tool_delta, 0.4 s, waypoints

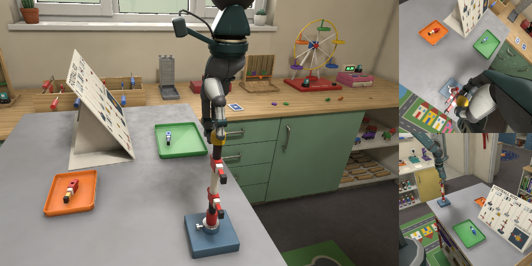R 40 227 422, 10 80 -59, -14 60 79, 24, tips 15 26 124, 24 64 125, 6 65 125. Base. Camera 1282, 2 47 88, 100 -4 0

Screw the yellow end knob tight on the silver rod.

R496498502500558578486t501511497i499494498m500493497 B500500500
